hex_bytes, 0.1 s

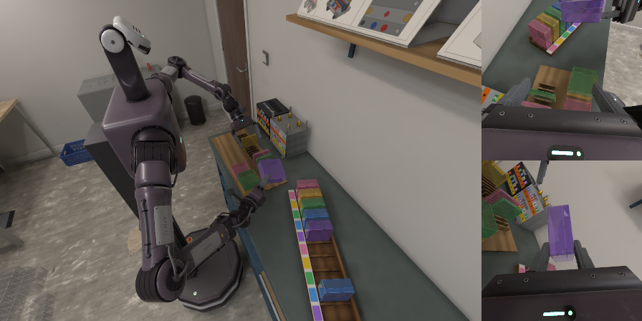R 36 712 631, 53 -4 85, 33 -91 -25, 41. L -18 704 898, 41 69 -59, -84 3 -54, 110. Base. Camera 943, -7 68 73, 100 10 0

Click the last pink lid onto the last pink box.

72D8977537BA7188F4A8C7D47CB82E7F1723821000800800800
